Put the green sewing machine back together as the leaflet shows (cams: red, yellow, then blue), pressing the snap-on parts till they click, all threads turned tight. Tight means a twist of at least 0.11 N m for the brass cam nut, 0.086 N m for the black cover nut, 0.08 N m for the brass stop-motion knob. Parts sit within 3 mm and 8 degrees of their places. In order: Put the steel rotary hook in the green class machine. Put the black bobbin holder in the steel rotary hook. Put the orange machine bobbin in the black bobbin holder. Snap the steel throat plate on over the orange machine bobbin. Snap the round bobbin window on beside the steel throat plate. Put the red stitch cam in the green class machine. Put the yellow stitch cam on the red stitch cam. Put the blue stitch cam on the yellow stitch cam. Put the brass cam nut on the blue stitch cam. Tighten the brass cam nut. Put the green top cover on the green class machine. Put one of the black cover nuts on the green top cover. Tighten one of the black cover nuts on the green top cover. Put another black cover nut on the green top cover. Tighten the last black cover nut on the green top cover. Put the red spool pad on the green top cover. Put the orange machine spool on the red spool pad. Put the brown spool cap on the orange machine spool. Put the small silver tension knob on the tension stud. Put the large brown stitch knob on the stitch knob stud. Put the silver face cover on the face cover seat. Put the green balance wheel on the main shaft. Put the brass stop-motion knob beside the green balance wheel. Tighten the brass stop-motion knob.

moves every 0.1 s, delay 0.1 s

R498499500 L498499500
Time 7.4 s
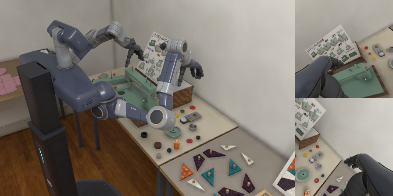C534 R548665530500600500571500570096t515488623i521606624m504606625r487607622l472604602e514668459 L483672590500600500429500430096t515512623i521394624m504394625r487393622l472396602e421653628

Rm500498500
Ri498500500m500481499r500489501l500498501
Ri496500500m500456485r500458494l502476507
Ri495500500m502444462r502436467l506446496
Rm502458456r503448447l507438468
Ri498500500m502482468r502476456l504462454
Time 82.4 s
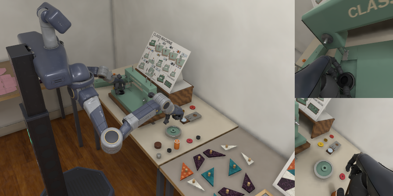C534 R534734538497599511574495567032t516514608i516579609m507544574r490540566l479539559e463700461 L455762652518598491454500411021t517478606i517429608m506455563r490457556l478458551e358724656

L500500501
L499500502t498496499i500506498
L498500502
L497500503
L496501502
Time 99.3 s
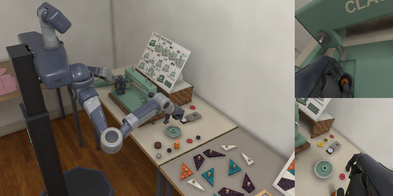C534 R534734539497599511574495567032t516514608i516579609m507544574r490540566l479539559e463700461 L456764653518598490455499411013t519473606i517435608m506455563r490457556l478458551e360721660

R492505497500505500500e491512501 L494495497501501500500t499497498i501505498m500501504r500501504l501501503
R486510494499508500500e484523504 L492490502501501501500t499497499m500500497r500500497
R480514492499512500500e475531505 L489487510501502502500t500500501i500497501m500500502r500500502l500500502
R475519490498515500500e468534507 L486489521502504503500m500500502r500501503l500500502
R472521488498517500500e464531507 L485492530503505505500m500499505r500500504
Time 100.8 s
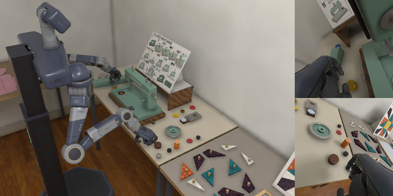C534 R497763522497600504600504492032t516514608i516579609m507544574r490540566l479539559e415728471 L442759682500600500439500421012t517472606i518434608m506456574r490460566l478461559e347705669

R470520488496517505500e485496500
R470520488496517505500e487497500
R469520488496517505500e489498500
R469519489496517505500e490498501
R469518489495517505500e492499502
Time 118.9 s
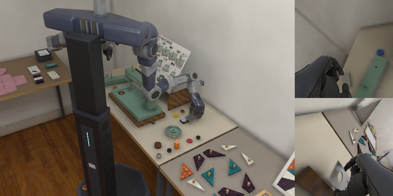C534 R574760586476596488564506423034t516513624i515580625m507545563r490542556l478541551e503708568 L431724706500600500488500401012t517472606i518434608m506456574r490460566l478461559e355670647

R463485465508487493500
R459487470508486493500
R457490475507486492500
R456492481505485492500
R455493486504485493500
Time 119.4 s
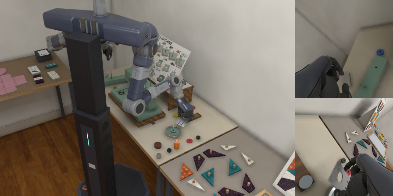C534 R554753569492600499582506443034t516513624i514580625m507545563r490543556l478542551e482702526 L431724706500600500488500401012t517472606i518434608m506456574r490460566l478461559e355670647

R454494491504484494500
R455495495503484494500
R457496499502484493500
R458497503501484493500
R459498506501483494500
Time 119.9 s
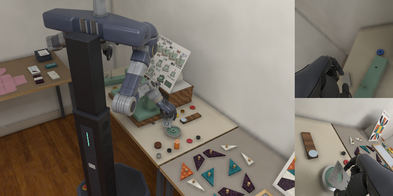C534 R530750565505600505595496471034t516513624i514580625m507545563r490543556l478542551e474679499 L431724706500600500488500401012t517472606i518434608m506456574r490460566l478461559e355670648

R461498510500483494500
R463498513500483494500t500527495e511497494
R466499515499483494500e512503498
R468499516498483495500e510507502
R469499517498483495500
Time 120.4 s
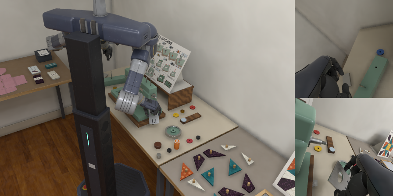C534 R508748571516598508599484503034t514513624i514580625m507545563r490543556l478542551e479674493 L431724706500600500488500401012t517472606i518434608m506456574r490460566l478461559e355670648

R470500518498483495500
R472500520498483495500
R474500521498483495500
R475500521497483495500
R476500521497483495500
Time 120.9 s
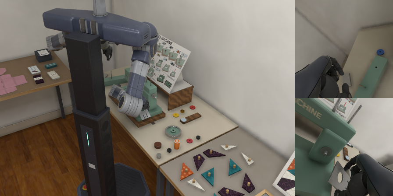C534 R492748583523597510590475535034t514513624i514580625m507545563r490543556l478542551e482681498 L431724707500600500488500401012t517472606i518434608m506456574r490460566l478461559e355670648

R477500521497483496500
R479500522496483496500
R480500522496483496500
R480500522497483496500
R481501522497483496500
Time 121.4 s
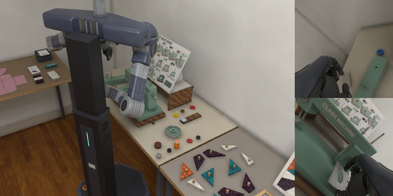C534 R480748595528595511572471564034t514513624i514580625m507545563r490543556l478542551e483689505 L431724707500600500488500401012t517472606i518434608m506456574r490460566l478461559e355670648

R482500522496483496500
R483500521496483496500t503528495
R484501522496483497500
R485501522496483497500e500509513
R486501522496483496500
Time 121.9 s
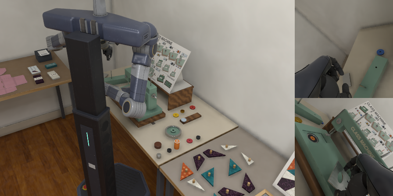C534 R469749610532594514542473587034t515513624i514580625m507545563r490543556l478542551e485697514 L431724707500600500488500401012t517472606i518434608m506456574r490460566l478461559e355670648

R486500521496483496500
R486500522496483497500
R487501522496483497500
R488502521496483497500
R489501521495483497500
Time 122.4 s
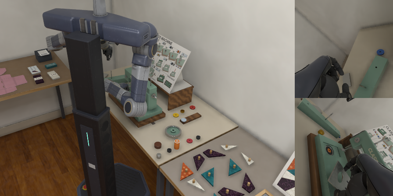C534 R461750623534592517509479597034t515513625i514580625m507545563r490543556l478542551e487702524 L431724707500600500488500401012t517472606i518434608m506456574r490460566l478461559e355670648

R489501521496483497500
R490502521496482497500
R491502521496482497500
R491502522496483497500
R491503522496483497500
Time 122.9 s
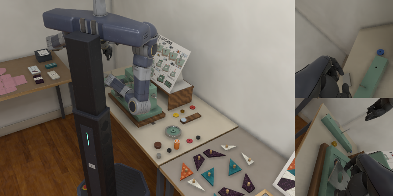C534 R456751634534592520479487597034t515513625i514580625m507545563r490543556l478542551e492707535 L431724707500600500488500401012t517472606i518434608m506456574r490460566l478461559e355670648

R493504522496483497500
R495505520496485497500
R496506518497487498500
R498505515498490499500
R499503510499494500500
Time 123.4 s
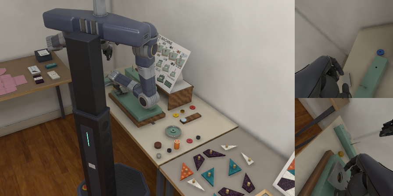C534 R453755646534591523451497587034t515513625i514580625m507545563r490543556l478542551e504709556 L431724707500600500488500401012t517472606i518434608m506456574r490460566l478461559e355670648

R500501505499498500500
R500500501500499500500
hold
Rt500528494
hold
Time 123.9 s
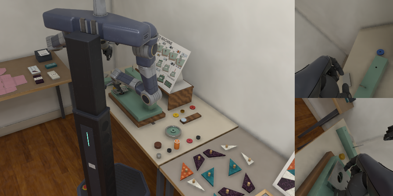C534 R452756650533591524445498584034t515513625i514580625m507545563r490543556l478542551e506709562 L431724707500600500488500401012t517472606i518434608m506456574r490460566l478461559e355670647

R501499499
hold
R501501499
R501503499500501500500t502527495
R503504500
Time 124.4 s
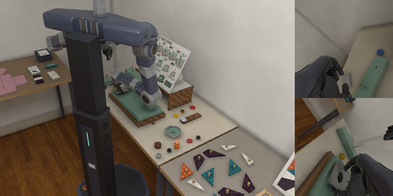C534 R452756650533591524445498584034t514513624i515580625m507545563r490543556l478542551e506709561 L431724707500600500488500401012t517472606i518434608m506456574r490460566l478461559e355670647

R505505501500501500500
R507503502
R508501503e503500501
R508500504
R507500503
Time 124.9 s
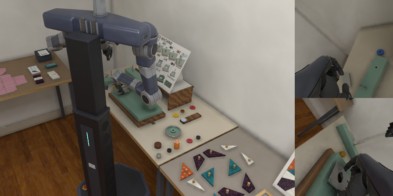C534 R455758651533591523447498585034t514513624i515580625m507545563r490543556l478542551e507709561 L431724707500600500488500401012t517472606i518434608m506456574r490460566l478461559e355670648

R505500502
R504501501t502519497i502481497
Rt501506500i501495500
Rt500499500i500501500
Rt500498500i500502500
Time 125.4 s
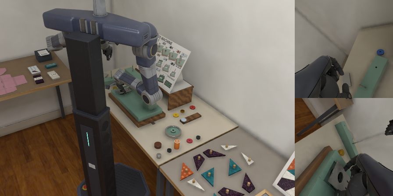C534 R457758653533592523447498585035t514513624i515581625m507545563r490543556l478542551e507709561 L431724707500600500488500401012t517472606i518434608m506456574r490460566l478461559e355670648

Rt500497500i500503500
Rt501494500i500503500m500500501
Rt501492500i500505500m500499505r500499502l500499501
Rt502492500i500503500m500499506r500498506l500499504
Rm500500506r500498504l500498504
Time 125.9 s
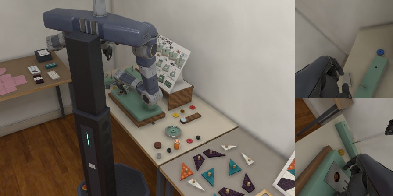C534 R457759653533591523447499585042t513508624i515586625m507544564r490543556l478542551e507709561 L431724707500600500488500401012t517472606i518434608m506456574r490460566l478461559e355670648

Rt503497500m500500506r500498506l501498506
Rm500500505r500499505
Rt503499500r500499505l501499504
Rt503500500m500500502r500500502
Rt504500500r500500501
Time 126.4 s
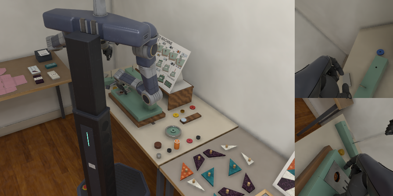C534 R457759653534591523447499585046t514504624i515587625m507544573r490540565l478539559e507709561 L431724707500600500488500401012t517472606i518434608m506456574r490460566l478461559e355670648

Rt504501500r500500501
R500500498
R500498498t504502500
R499497498t502505500i500495500
R499496499501500500500t499513500i500488500
R499495499501500499500t498513500i500488500
R499496498501500499500t499512500i500488500
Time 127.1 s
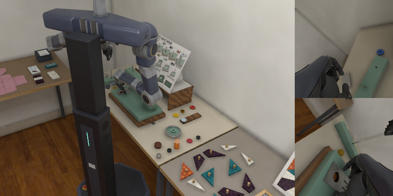C534 R457757653534591523447498585034t516512624i515579626m507544574r490540566l479539559e507709561 L431724707500600500488500401012t517472606i518434608m506456574r490460566l478461559e355670647

R499498498502500499500t500509500i500488500
R498500497501500498500t500508500i500494500
R498500497501500498500t500508500i500494500
R499499498t500504499i501492498r500500499
R498500497501500499500t501517495i503478493m500500497r500500497l500501498
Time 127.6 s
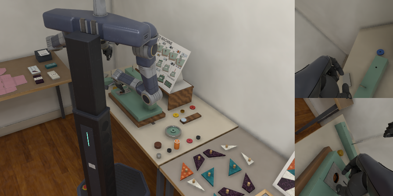C534 R456757652536590525447498585014t515526624i515567626m507544574r490540566l479539559e507709562 L431724707500600500488500401012t517472606i518434608m506456574r490460566l478461559e355670648

R498500497501500498500t500501500i500497500m499500500r501500500l500500501
R499499497501500498500t501513497i502490497m500500499r500500499l501500499
R499499498501500499500t499494503i498512504m500500502r500500502l501500501
R498500498501500499500
R498500498501500498500l500500501
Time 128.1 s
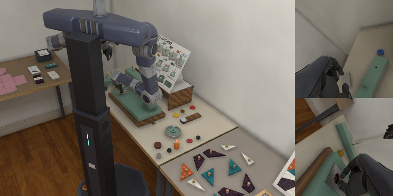C534 R455757651539588526447498585001t515534623i516558624m506544574r490540565l479539559e507709562 L431724707500600500488500401012t517472606i518434608m506456574r490460566l478461559e355670648

R498500497501500498500
R499500497501500499500i500501500
R499502497501500499500
R499504498
R500506499
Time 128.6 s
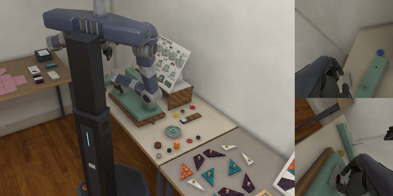C534 R454758651541587528447499585010t515529625i515564626m506544574r490540566l479539559e507709563 L431724707500600500488500401012t517472606i518434608m506456574r490460566l478461559e355670648

R501507499
R501510499
R501512499500500500500t502500500i500501500
R502513499t503497500i500506500
R503511499t504496499i500507500
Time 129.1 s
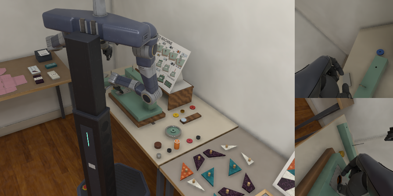C534 R454759651542586529447497584011t512528624i515564625m506544574r490540566l479539559e507708564 L431724706500600500488500401012t517472606i518434608m506456574r490460566l478461559e355670648

R503507499t505496500i500508500
R502501499i500508501
R502496499t506495501i500509501
R502493498i499507501
R501492497t501505499i501495499m500500499r500500499
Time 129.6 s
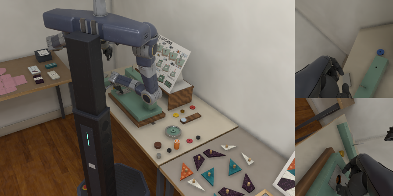C534 R454758651542587528446498584019t517524624i515572625m506544574r490540566l479539559e507709564 L431725707500600500488500401012t517472606i518434608m506456574r490460566l478461559e355670648

Rt499518496i502481496m500500497r500500497l500500498
Rt497501500i500497500m499500500r500501500l501500500
Rt499507499i500493499m499500500r500501500l500500499
Rt499490502i499508502m500500502r500500502l500500501
hold
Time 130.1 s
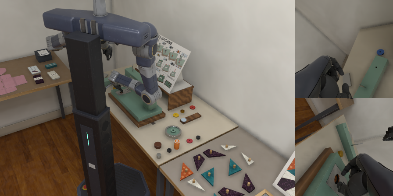C534 R454756651541587528446498584006t516532623i516563624m506544574r490541565l479539559e506709563 L431724707500600500488500401012t517472606i518434608m506456574r490460566l478461559e355670648

Ri499506501
hold
R501499499
hold
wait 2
R501497497
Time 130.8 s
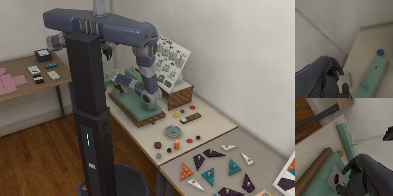C534 R454756651541587528446498584017t515525624i515569625m506544574r490540566l479539559e506709563 L431724707500600500488500401012t517472606i518434608m506456574r490460566l478461559e355670648

R503495494502501500500
R506494487503502501500
R508493480504502502500
R513493474505502502500e449490425
R518495469505502501500
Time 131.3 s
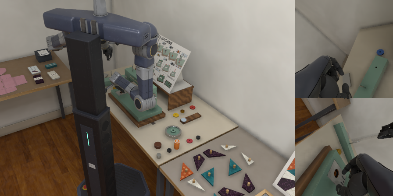C534 R457753645540586531449493586017t515525624i515569625m506544574r490540566l479539559e497709546 L431724707500600500488500401012t517472606i518434608m506456574r490460566l478461559e355670647

R525500466502500501500
R530503468499498502500
R531505474497497502500
R529506479496496502500
R521505485496496502500
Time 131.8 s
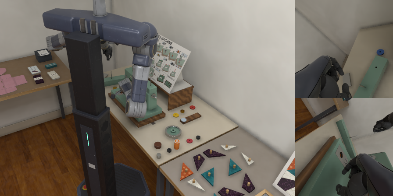C534 R471754629536588532447491584017t515525624i515569625m506544574r490540566l479539559e487700518 L431724707500600500488500401012t517472606i518434608m506456574r490460566l478461559e355670648

R513503490497497501500
R507500495
R502500498499500500500
hold
hold
